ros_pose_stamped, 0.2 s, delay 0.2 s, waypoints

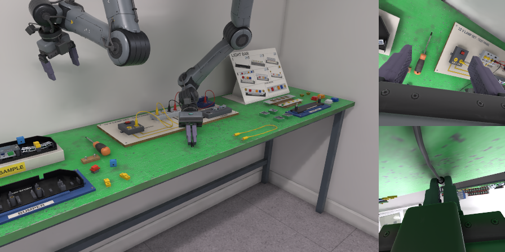R 47 -57 818, -73 25 -64, -32 -95 0, 11. L 216 366 1098, 36 -19 -91, 45 -82 35, 94. Base. Camera -950 412 1320, 84 -39 -37, -41 -91 2
right_pose: {position: {x: 0.0470, y: -0.0575, z: 0.8184}, orientation: {x: -0.893, y: 0.147, z: 0.419, w: 0.069}}
right_gripper: {position: 0.0105}
left_pose: {position: {x: 0.2163, y: 0.3664, z: 1.0982}, orientation: {x: 0.943, y: 0.261, z: 0.150, w: 0.142}}
left_gripper: {position: 0.0940}
base: {forward: 0.0000, left: 0.0000, turn_left: 0.000}

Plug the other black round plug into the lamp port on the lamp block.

right_pose: {position: {x: 0.0633, y: -0.0716, z: 0.8767}, orientation: {x: -0.901, y: 0.123, z: 0.380, w: 0.169}}
right_gripper: {position: 0.0000}
left_pose: {position: {x: 0.2160, y: 0.3667, z: 1.0980}, orientation: {x: 0.943, y: 0.261, z: 0.150, w: 0.142}}
